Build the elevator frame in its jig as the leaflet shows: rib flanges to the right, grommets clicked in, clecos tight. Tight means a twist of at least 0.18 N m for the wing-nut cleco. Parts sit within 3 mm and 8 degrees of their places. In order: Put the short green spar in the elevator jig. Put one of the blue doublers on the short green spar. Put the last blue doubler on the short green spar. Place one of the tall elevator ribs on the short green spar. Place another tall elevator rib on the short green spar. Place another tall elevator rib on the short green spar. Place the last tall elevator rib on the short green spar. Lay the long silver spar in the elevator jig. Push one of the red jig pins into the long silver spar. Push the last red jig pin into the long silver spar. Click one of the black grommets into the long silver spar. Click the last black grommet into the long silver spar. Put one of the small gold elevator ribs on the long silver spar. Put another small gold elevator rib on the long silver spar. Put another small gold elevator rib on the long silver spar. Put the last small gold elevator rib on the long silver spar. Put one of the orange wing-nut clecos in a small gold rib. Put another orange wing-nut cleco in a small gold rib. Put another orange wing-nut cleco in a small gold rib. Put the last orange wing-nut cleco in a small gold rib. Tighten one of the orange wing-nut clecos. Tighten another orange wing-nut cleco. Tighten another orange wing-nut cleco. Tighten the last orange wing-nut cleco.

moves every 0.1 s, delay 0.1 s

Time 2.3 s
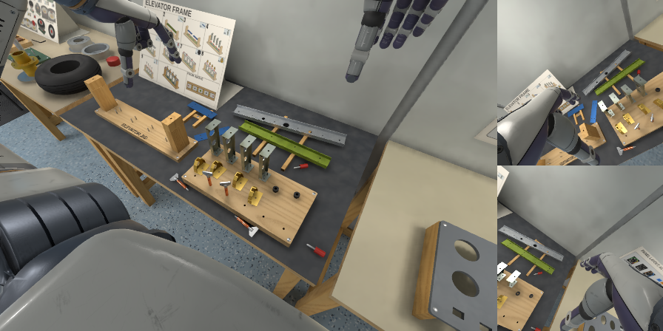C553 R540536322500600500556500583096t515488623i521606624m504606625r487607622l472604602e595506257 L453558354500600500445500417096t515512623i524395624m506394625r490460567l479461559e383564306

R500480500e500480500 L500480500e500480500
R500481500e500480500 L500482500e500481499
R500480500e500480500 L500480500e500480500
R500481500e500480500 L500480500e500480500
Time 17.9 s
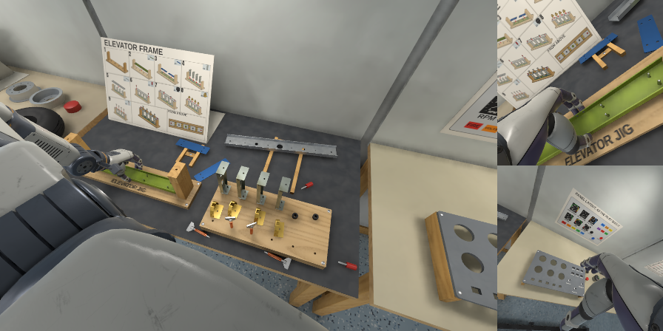C553 R646538235500600500556500583096t515488623i521606624m504606625r487607622l472604602e624549159 L393667367499600500470500405040t515481624i524427625m506426625r490458556l478458551e388544314

L500504500
hold
L500499500
hold
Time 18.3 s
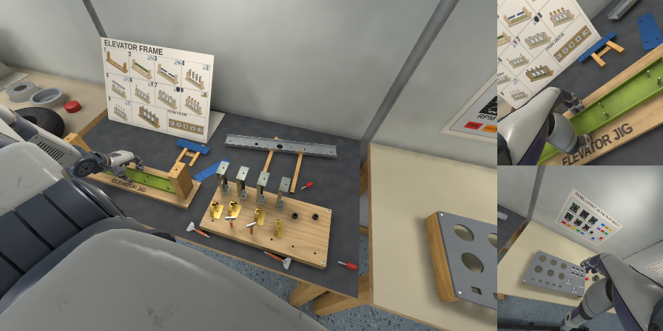C553 R646538235500600500556500583096t515488623i521606624m504606625r487607622l472604602e624549159 L393669367499600500470500405040t515481624i524427625m506426625r490458556l478458551e388546314

L500500500
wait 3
Lt503476494i498512497m499512496r500499500
Lt501491499i499505499m500505499
Lt500501500i500499500m500499500r500501500
Lt500503500i501497500m500497500r500501500
Lt500504500i500495500m500495500
Lt500508500i500491500m500491500r500501504l500500502
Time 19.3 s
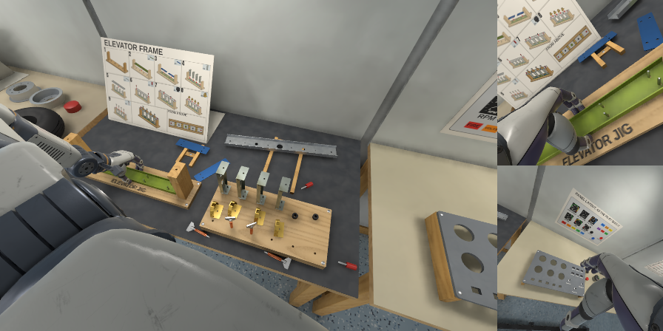C553 R646538235500600500556500583096t515488623i521606624m504606625r487607622l472604602e624549159 L393669367499600500470500405045t515484624i524424625m506424626r490458556l478458551e388546314

Lt500506500i500494500m500494500l501502505
Lt500503500i500497500l500501503
Lr500501505l501502505
Lt500499500
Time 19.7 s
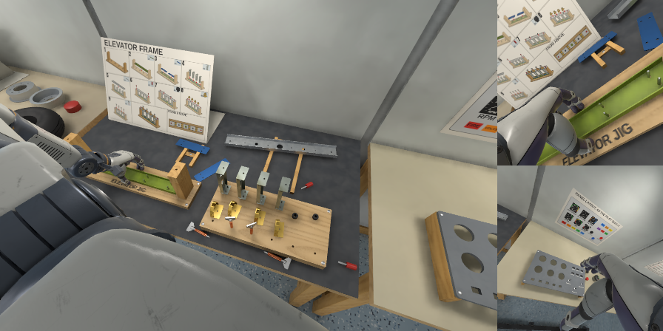C553 R646538235500600500556500583096t515488623i521606624m504606625r487607622l472604602e624549159 L393669367499600500470500405057t515490624i524417625m506417626r490459560l478460555e388546314

Lr500500504l501501504
Lr500500502
Lr500500502
L500499500
L500490500
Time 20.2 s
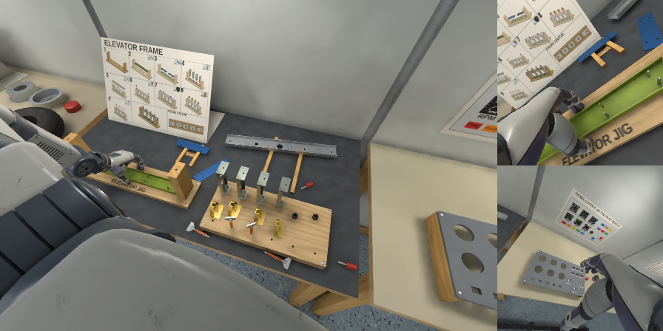C553 R646538235500600500556500583096t515488623i521606624m504606625r487607622l472604602e624549159 L393669367499600500470500405057t515489624i524418625m506417626r490460566l479461559e388546314

L500479500
L500467500
L500460499
L500462499
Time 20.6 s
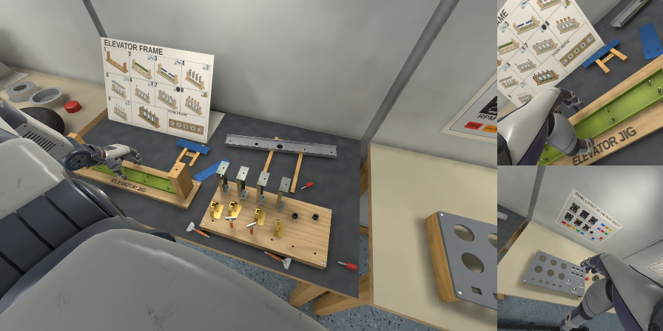C553 R646538235500600500556500583096t515488623i521606624m504606625r487607622l472604602e624549159 L393658368499600501470500405057t515489624i524418625m506417626r490460566l479461559e389538314

L501471499
L501483500500501500500
hold
hold
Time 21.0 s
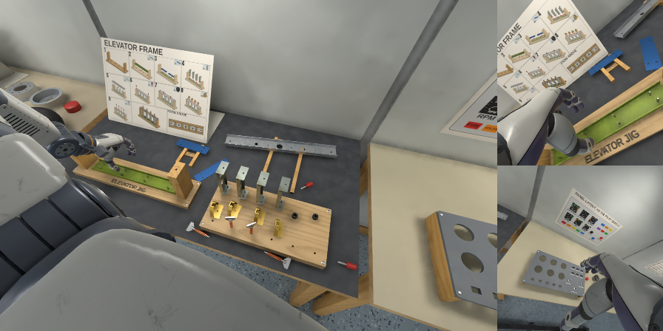C553 R646538235500600500556500583096t515488623i521606624m504606625r487607622l472604602e624549159 L393647367499600501469500405057t515489624i524418625m506417626r490460566l479461559e392526313

hold
hold
L502500501
L505502504500501502500
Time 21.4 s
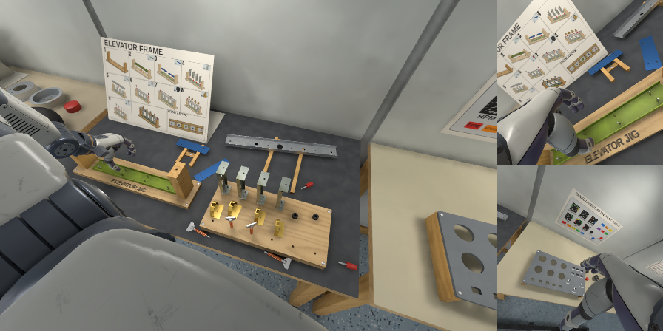C553 R646538235500600500556500583096t515488623i521606624m504606625r487607622l472604602e624549159 L393648367499600501469500405057t515489624i524418625m506417626r490460566l479461559e392526313

L510505508499503503500
L516507512499505504500
L522508515499507505500e499511504
L529507518498508506500e499513505
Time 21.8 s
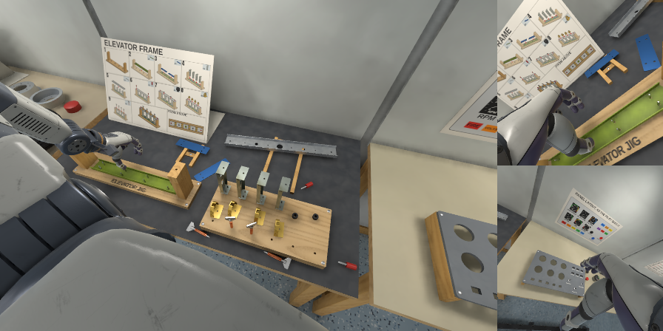C553 R646538235500600500556500583096t515488623i521606624m504606625r487607622l472604602e624549159 L398650371494600500464498407057t515489624i524418625m506417626r490460566l479461559e392528313

L534506518497510506500
L539502518496512506500
L543499517495514505500
L547493515495517504500e497521503
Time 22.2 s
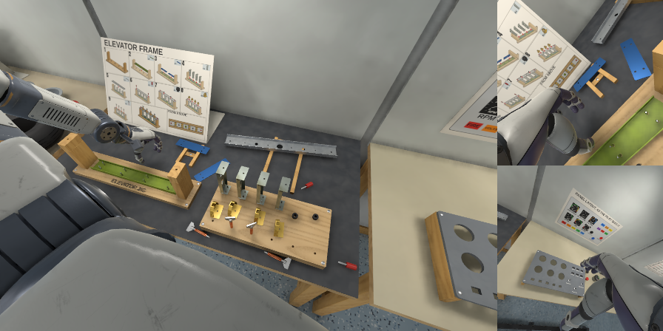C553 R646538235500600500556500583096t515488623i521606624m504606625r487607622l472604602e624549159 L413652379485599496450489414057t515489624i524418625m506417626r490460566l479461559e391534315

L550487512494520502500e498521503
L550481508494522501500e498521502
L548475504494523498500e498521501
L545469500494525496500e499522502
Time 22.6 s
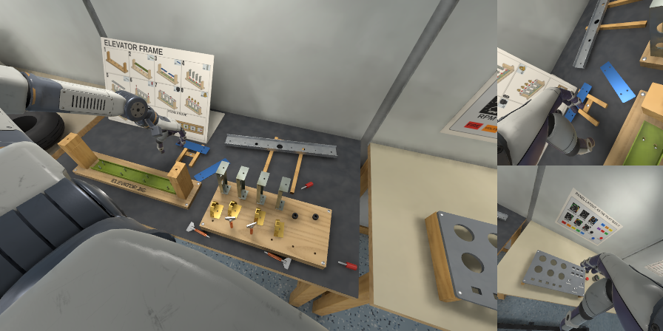C553 R646538235500600500556500583096t515488623i521606624m504606625r487607622l472604602e624549159 L433645383481598493428481434057t515489624i524418625m506417626r490460566l479461559e390544316

L539464497495526495500
L533462495497526493500
L528461494499525492500
L521463493500524492500e500517500
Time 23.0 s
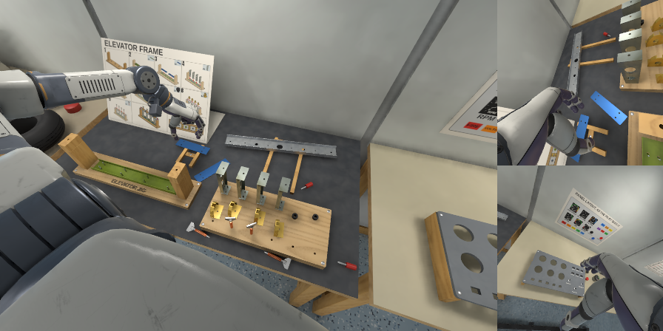C553 R646538235500600500556500583096t515488623i521606624m504606625r487607622l472604602e624549159 L450630382486599494407485467056t515489624i524418625m506417626r490460566l479461559e389553316

L515465492500522492500e500519499
L510470492501519493500e499517497
L506475493501516493500e499512497
L503482494501512495500e500508499
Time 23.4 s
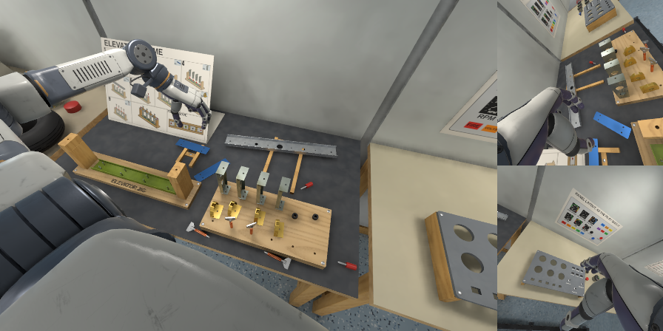C553 R646538235500600500556500583096t515488623i521606624m504606625r487607622l472604602e624549159 L456616379496600499400496497056t515489624i524418625m506417626r490460566l479461559e389560315

L501489496501507497500
L501495498
L500499499
hold
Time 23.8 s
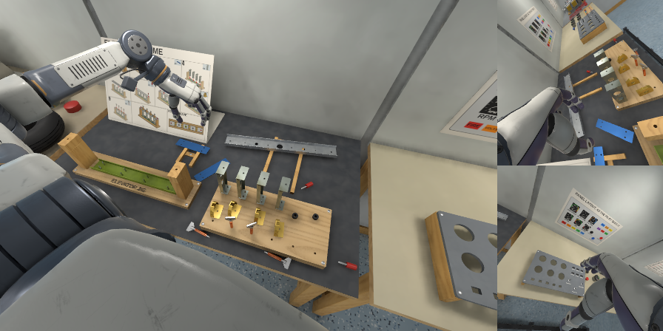C553 R646538235500600500556500583096t515488623i521606624m504606625r487607622l472604602e624549159 L457611378500600500400500506056t515489624i524418625m506417626r490460566l479461559e389562315

hold
hold
L500500500500501500500t500501500i499499500m500502499
Lt500506501i498492501m499515493
Lt500514500i495484500m499532476
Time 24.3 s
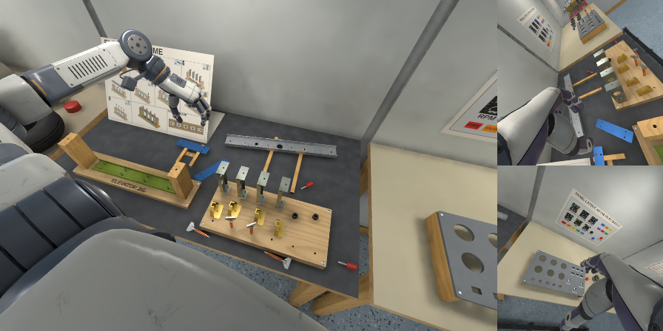C553 R646538235500600500556500583096t515488623i521606624m504606625r487607622l472604602e624549159 L457611378500600500400500506056t515489624i524418625m506418625r490460566l479461559e389562315

Lt500519499i494480499m500535459
Lt500517498i494485497m500522458
Li498492498m500508477
Li497497499m501502492
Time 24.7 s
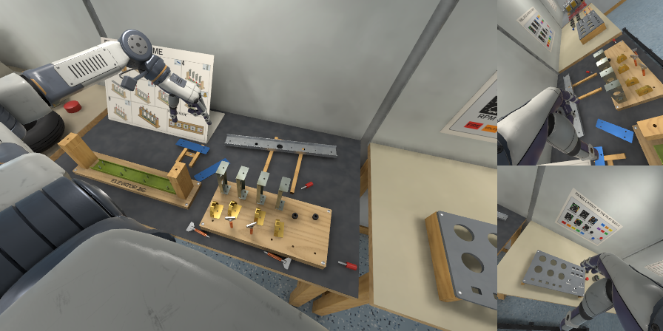C553 R646538235500600500556500583096t515488623i521606624m504606625r487607622l472604602e624549159 L457611378500600500400500507067t515508624i518397625m505455585r490460566l479461559e389561315

Lm501500496
hold
Li500501500
L501507500500502500500e503507503
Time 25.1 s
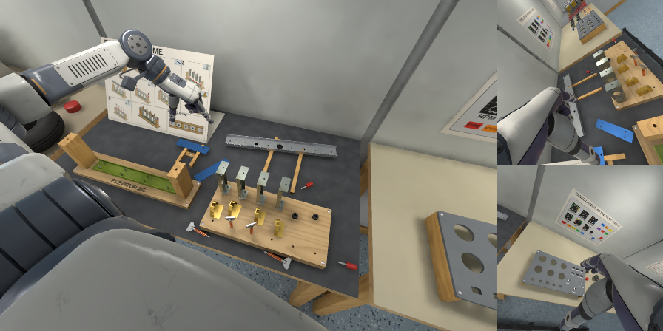C553 R646538235500600500556500583096t515488623i521606624m504606625r487607622l472604602e624549159 L457611378500600500400500507072t515512623i515394623m506456575r490460566l479461559e389561315

L502519501500506500500t500499500i500501500e506522503
L503531501500511500500t500488502i500512502
L505541501500516500500t500488501i500518497
L506546501500518500500t500487499i500516495
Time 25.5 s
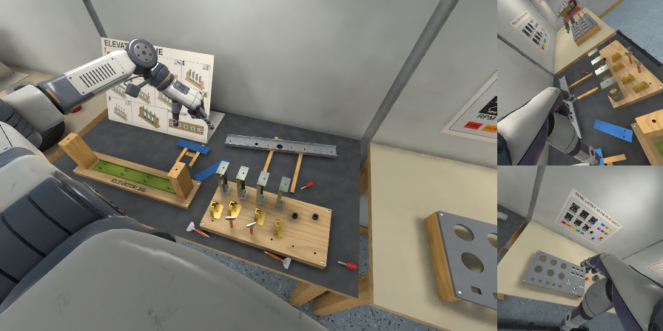C553 R646538235500600500556500583096t515488623i521606624m504606625r487607622l472604602e624549159 L458619378500600500401500515067t515509624i515398624m507456574r490460566l479461559e391570317

L506546501500519500500t500489493i500514485
L506544501500519500500t500488487i501510486
L505543501500519500500t501489484i500504492
L505543500500519500500t500495491i501502496
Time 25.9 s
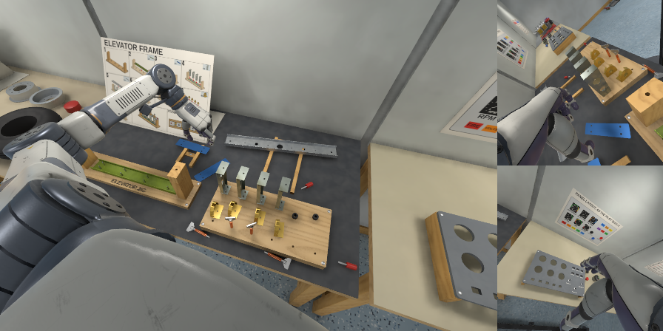C553 R646538235500600500556500583096t515488623i521606624m504606625r487607622l472604602e624549159 L460638378501600500409501542038t515491618i515421612m507456574r490460566l479461559e402586321

L505545500500519500500t500499498i500500499
L506545501500519501500t500496500i501505498m500500499r500500499l500500499
L506544501500518501500t500498499i499499501m499500500r501500500l500500501
L505539501500515500500t500493497i500505498m500500499r500500499l500500499
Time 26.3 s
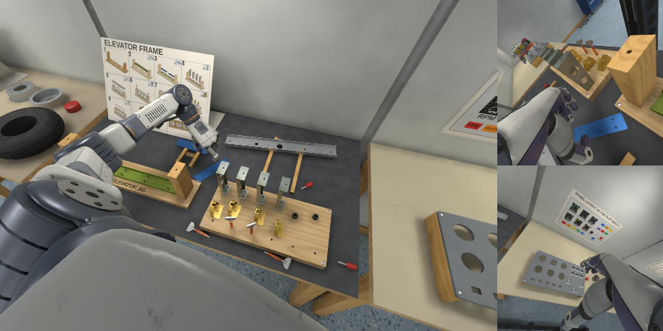C553 R646538235500600500556500583096t515488623i521606624m504606625r487607622l472604602e624549159 L462657378501600499425501566031t516486610i516423608m507456574r490460566l479461559e415596325

L503530500500512500500t500500498i500498500m500500501r500500501l500500501
L502518500501507501500
L501508500501503501500
Li500499500
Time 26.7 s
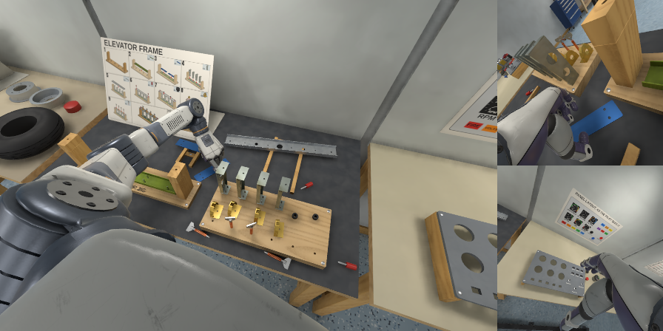C553 R646538235500600500556500583096t515488623i521606624m504606625r487607622l472604602e624549159 L464671378500600499437501578027t516482607i516423608m506456574r490460566l478461560e426601328

hold
hold
L500501500
L500504500
L500506500
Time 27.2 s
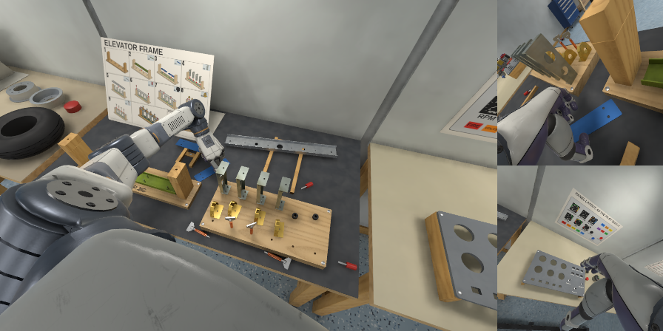C553 R646538235500600500556500583096t515488623i521606624m504606625r487607622l472604602e624549159 L464671379500600499438500578029t516483607i516423608m506456575r490460566l478461560e426601329

L501506500
L501505500
L501505500501500500500
L500506501
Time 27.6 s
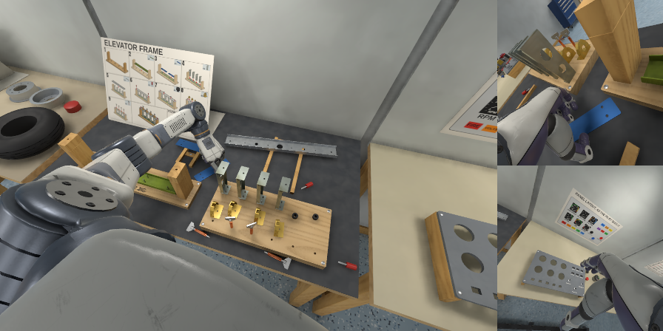C553 R646538235500600500556500583096t515488623i521606624m504606625r487607622l472604602e624549159 L464674378500600499438500578029t516483607i516423608m506456575r490460566l478461560e428601329

L500506500
L500506500
L500506500
L500505500
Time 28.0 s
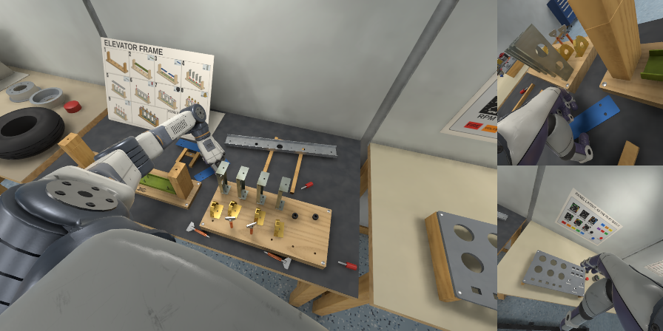C553 R646538235500600500556500583096t515488623i521606624m504606625r487607622l472604602e624549159 L464676379500600500438500578029t516483607i516423608m506456575r490460566l478461560e429602329

L500505500
L500505500
hold
L500500500
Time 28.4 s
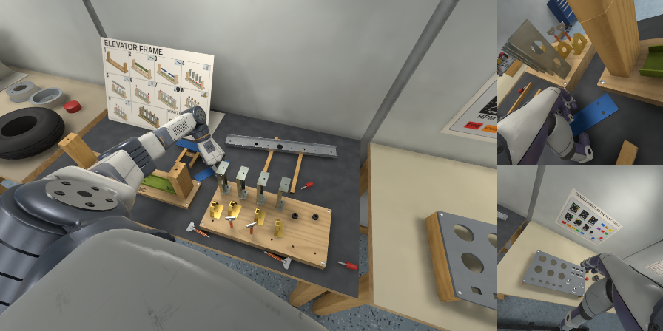C553 R646538235500600500556500583096t515488623i521606624m504606625r487607622l472604602e624549159 L464678379500600500438500578029t516484607i516423607m506456575r490460566l478461560e430603329

hold
hold
hold
L500500500
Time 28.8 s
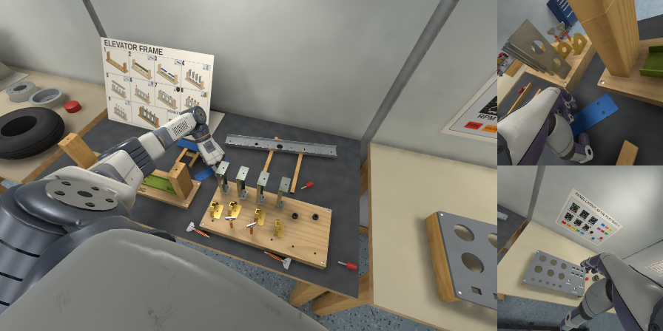C553 R646538235500600500556500583096t515488623i521606624m504606625r487607622l472604602e624549159 L464678379500600500438500578029t516484607i516423607m506456575r490460566l478461560e430603329

Lt500500499
Lt501494499i500505500
L500501500
Li501505500
L500501500i500505500
Lt500499500i500505500
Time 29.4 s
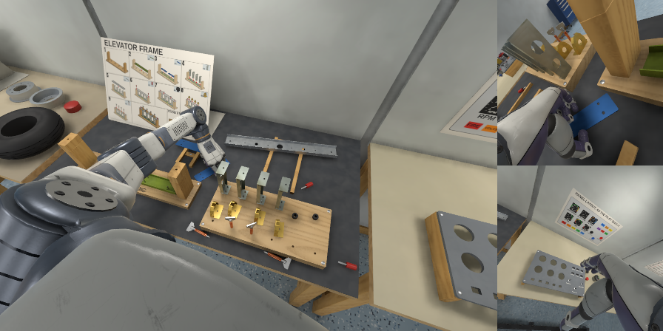C553 R646538235500600500556500583096t515488623i521606624m504606625r487607622l472604602e624549159 L464678379500600500438500578021t517478606i517427607m506456575r490460566l478461560e430603329

Lt500499500i500505500
L500501501t499502500i500501500m500500499r500500499l501500499
Lt500498499i501503499m500500497r500500497l501500497
L500502500
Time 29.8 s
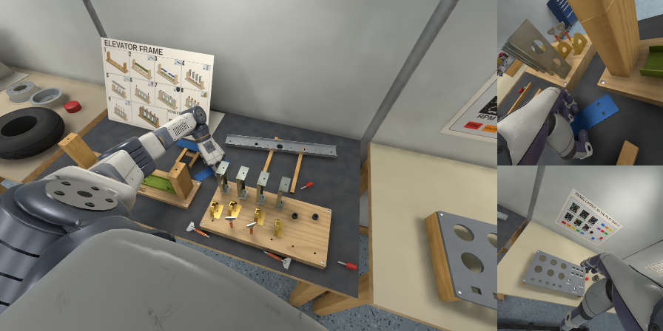C553 R646538235500600500556500583096t515488623i521606624m504606625r487607622l472604602e624549159 L464678379500600500438500578021t516479606i517430607m506456574r490460566l479461560e430603329

L500502500t501495499i501504499m500500497r500500497l501500497
Lt500497499m500500497r500500497l500500497
Lt500497499m500500497r500500497
Lm500500497r500500497l500500498
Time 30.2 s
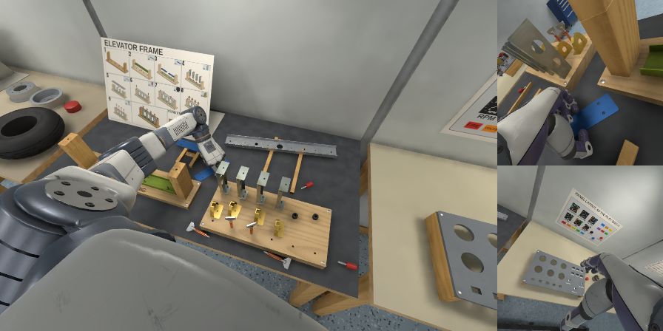C553 R646538235500600500556500583096t515488623i521606624m504606625r487607622l472604602e624549159 L464678379500600500438500578020t517478607i517430607m506456570r490460562l479461556e430603329

hold
Lm500500497r500499498l500499498
hold
hold
L499496500500499500500m500499498r500499499l500499499
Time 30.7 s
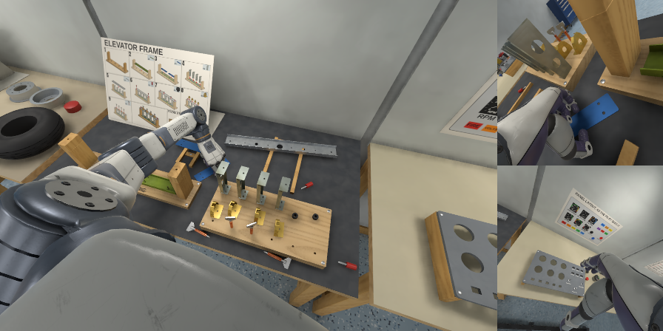C553 R646538235500600500556500583096t515488623i521606624m504606625r487607622l472604602e624549159 L464678379500600500438500578020t517478607i517430607m506456566r490459559l479460553e430603329

L498489502500498500500
L494482512500493500500
L489478521500488500500r499499499
L482473531500482500500
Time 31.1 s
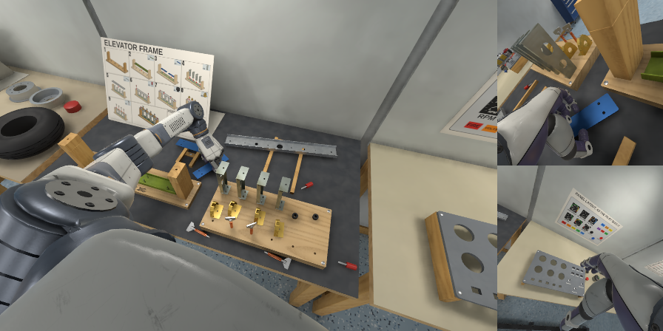C553 R646538235500600500556500583096t515488623i521606624m504606625r487607622l472604602e624549159 L463673382500600500432500574020t517478607i517430608m506455564r490459558l478459552e428601329

L477471535500478500500
L469474530500475500500
L461478522500474500500
L455484513500474499500
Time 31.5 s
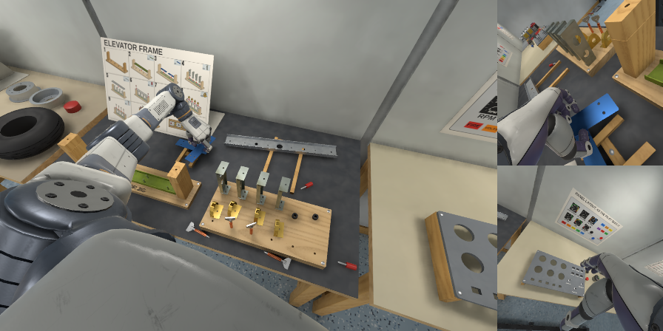C553 R646538235500600500556500583096t515488623i521606624m504606625r487607622l472604602e623549159 L451661395500600500412500547020t517478607i517430608m506455564r490458557l478459552e427595333

L451488507501473499500
L448492502501473500500
L447494499500474500500
L445496496500473500500e462489476
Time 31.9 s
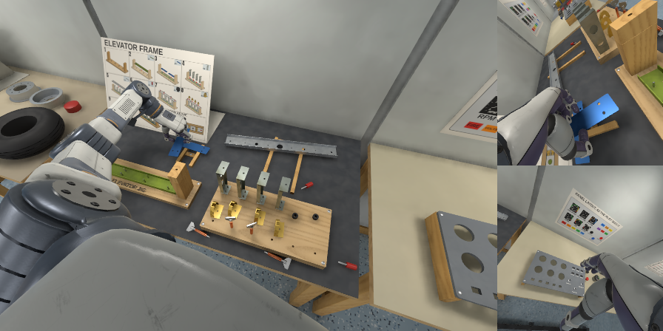C553 R646538235500600500556500583096t515488623i521606624m504606625r487607622l472604602e624549159 L430657397500600500400500509020t517478607i517430608m506455564r490458557l478459552e413592327

L445497495500473500500e464487474
L444498492500474500500
L446499491501474500500
L447501489501473500500
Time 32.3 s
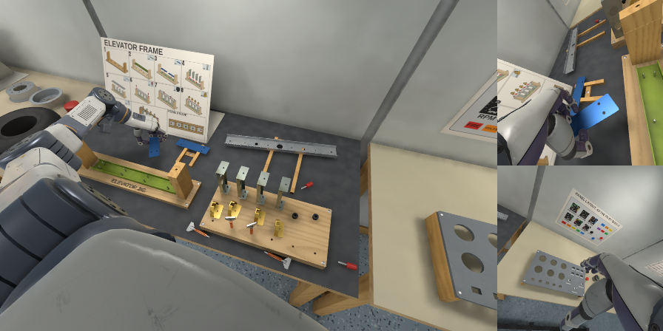C553 R646538235500600500556500583096t515488623i521606624m504606625r487607622l472604602e624549159 L406656395501600500405501470020t517478607i517430608m506455564r490458557l478459552e398587316

L451504487500473500500
L454507485500473500500
L457509484500473500500
L461512481500473500500
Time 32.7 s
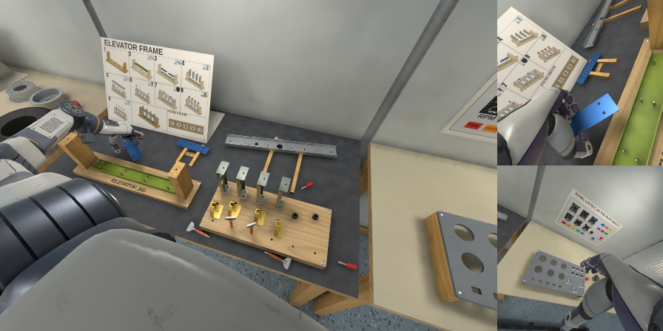C553 R646538235500600500556500583096t515488623i521606624m504606625r487607622l472604602e624549159 L386657389501600501424501435020t517478607i517430608m506455564r490458557l478459552e388583304

L466514479500473501500e484497468
L473516477500475501500e486496468
L479517477500477500500
L486516479500481500500
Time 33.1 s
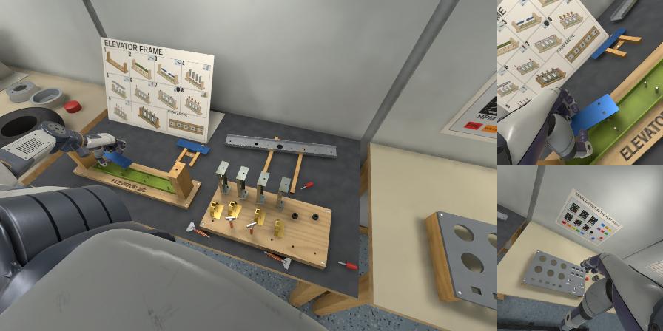C553 R646538235500600500556500583096t515488623i521606624m504606625r487607622l472604602e624549159 L373663380501600501454501411020t517478607i517430608m506455564r490458557l478459552e381582291

L491512484500486500500
L496507491500492500500
hold
hold
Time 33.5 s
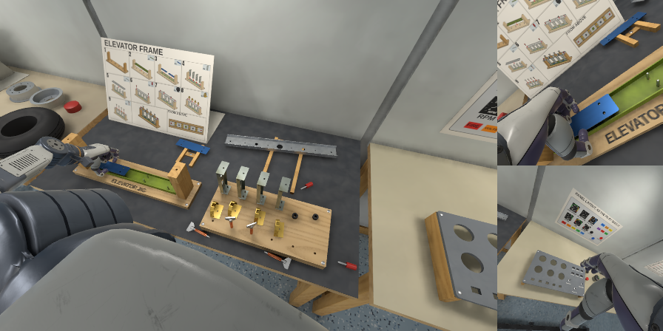C553 R646538235500600500556500583096t515488623i521606624m504606625r487607622l472604602e624549159 L369668375501600501471501404020t517478607i517430608m506455564r490458557l478459552e379582283

hold
L500502501
L499505501500501499500
L499506501
L500506500499501498500
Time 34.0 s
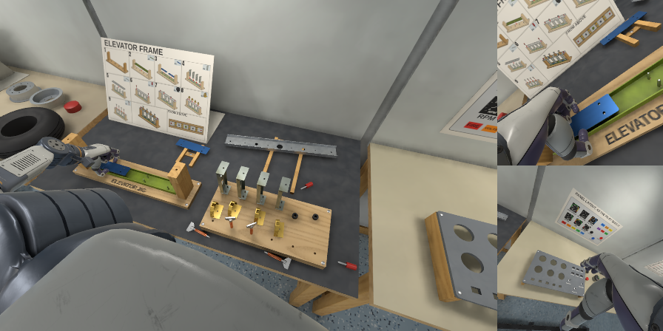C553 R646538235500600500556500583096t515488623i521606624m504606625r487607622l472604602e624549159 L369668375501600501470502405020t517478607i517430608m506455564r490458557l478459552e379583283

L501505500
L500504501
L500500500
hold
